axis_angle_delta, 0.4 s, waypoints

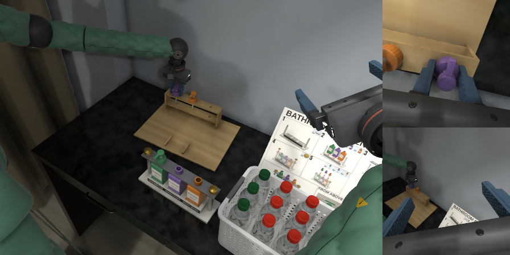R 582 -511 630, 71 67 -21, 68 -59 43, 110. L 864 112 114, 0 0 -100, -23 97 0, 35. Base. Camera 129 -574 896, 55 44 -71, 66 -75 5

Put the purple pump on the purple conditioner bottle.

right position: 0.0 0.0 0.0; rotation: -0.80 -0.36 0.47 0.1
left position: 0.0 0.0 0.4; gripper: 2.5
base: 0.0 0.0 0.0
